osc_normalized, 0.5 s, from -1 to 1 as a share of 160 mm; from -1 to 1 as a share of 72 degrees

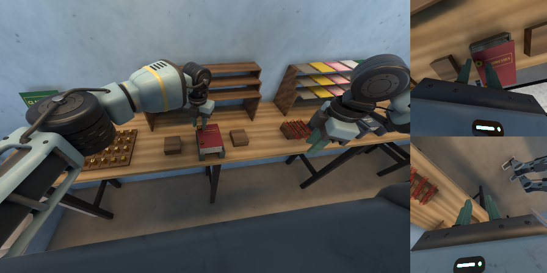R 362 -369 1040, -1 0 -100, -87 49 1, 32. L 570 -45 968, 0 -1 -100, -52 -85 1, 32. Base. Head -8 49. Camera 158 -11 1373, 65 -9 -76, -14 -99 0

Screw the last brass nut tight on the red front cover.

[0.000, 0.000, 0.000, 0.000, 0.000, 0.000, 0.42, -0.281, 0.267, 0.403, 0.000, 0.000, 0.000, -0.09, 0.000, 0.000, 0.000, 0.000, 0.000]
